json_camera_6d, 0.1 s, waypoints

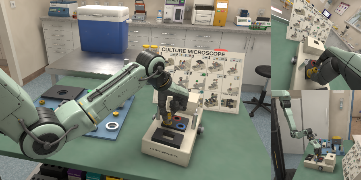R 128 92 805, -2 89 45, 81 -25 53, 9, tips 18 36 149, 22 73 151, 8 54 84, -14 50 74. Camera 561, 3 -89 -45
{"arm": {"position": [0.128, 0.092, 0.805], "rotation": [-0.586, -0.372, 0.720, 0.810, -0.247, 0.531], "gripper": 0.009, "thumb": [0.018, 0.036, 0.149], "index": [0.022, 0.073, 0.151], "middle": [0.008, 0.054, 0.084], "ring": [-0.014, 0.050, 0.074]}}

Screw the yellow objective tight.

{"arm": {"position": [0.127, 0.091, 0.805], "rotation": [-0.593, -0.375, 0.713, 0.805, -0.262, 0.532], "gripper": 0.016, "thumb": [0.018, 0.031, 0.149], "index": [0.023, 0.078, 0.150], "middle": [0.008, 0.054, 0.084], "ring": [-0.014, 0.050, 0.074]}}
